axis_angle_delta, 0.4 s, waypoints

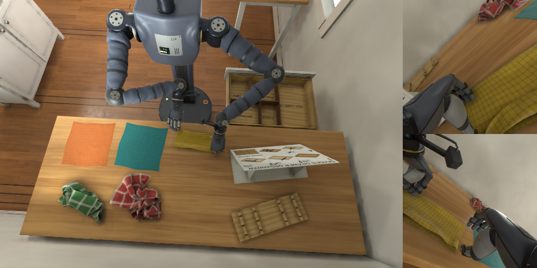R 432 55 218, 37 -3 -93, 93 -6 38, 44, tips 15 17 125, 21 76 126, 4 76 125, -13 77 121, -28 79 109. L 526 261 161, -5 0 -100, -100 7 5, 63, tips 6 22 117, 21 -56 125, 4 -56 125, -12 -57 122, -28 -59 109. Base. Camera 788 196 1202, -30 -1 -95, -7 100 1

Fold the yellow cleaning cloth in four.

right position: 0.2 0.2 0.0; rotation: -0.07 0.77 0.64 1.2; gripper: 3.4; thumb: 0.0 0.4 0.0; index: 0.0 -0.6 0.0; middle: 0.0 -0.5 0.0; ring: 0.0 -0.5 0.0; little: 0.0 -0.6 0.0
left position: 0.0 0.0 -0.1; gripper: 6.3; thumb: 0.0 0.0 0.0; index: 0.0 0.0 0.1; middle: 0.0 -0.1 0.0; ring: 0.0 0.0 0.0; little: 0.0 0.0 0.0
base: 0.0 0.0 0.1
